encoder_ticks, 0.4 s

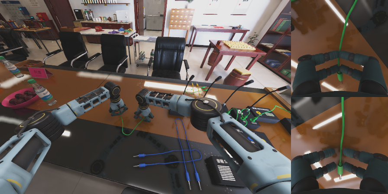R joints 78 0 -103 53 89 -73 -1, 533 8 3, 0 -1 -100, 57 82 -1, 15, tips 19 -16 108, 19 15 107, -19 15 107, -19 -15 108. L joints 66 31 -74 73 69 -87 -18, 555 180 39, 0 0 -100, -54 84 0, 0, tips 19 6 109, 19 -7 110, -19 -6 109, -19 7 109. Torso joints 651. Base. Head 0 44. Camera 137 0 596, 72 -1 -69, -1 -100 0
2941,2051,871,2649,3055,1222,2039,15,19,-16,108,19,15,107,-19,15,107,-19,-15,108,2800,2396,1209,2874,2837,1058,1849,0,19,6,109,19,-7,110,-19,-6,109,-19,7,109,651,0,0,2048,2043,2543

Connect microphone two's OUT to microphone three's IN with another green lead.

2921,2037,870,2616,3049,1234,2029,16,19,-16,109,19,16,109,-19,16,109,-19,-16,109,2800,2395,1209,2873,2837,1058,1848,0,19,1,106,19,-1,105,-19,-1,105,-19,2,105,651,0,0,2048,2043,2543
